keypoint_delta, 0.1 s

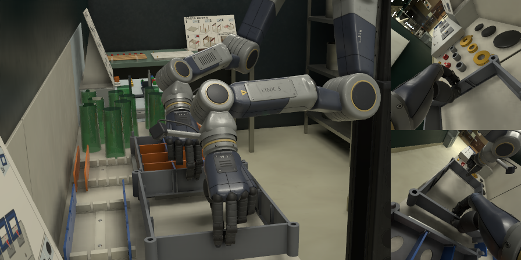R -20 406 1076, 1 100 -9, 18 -9 -98, 1, tips 15 38 124, 24 53 125, 6 53 125, -10 41 57, -21 40 52. L 32 406 778, 2 100 -8, -18 9 98, 1, tips 16 -41 123, 24 -56 125, 7 -57 124, -10 -42 56, -22 -42 51. Base. Camera 475, -1 27 96, 100 3 0

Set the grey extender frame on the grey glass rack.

R500463503500499495499500504t502521491i498490496m499491495r500500499l500500500 L500462503500500495499500504t501483493i498509496m499507496r500500500l501501501 B500500500
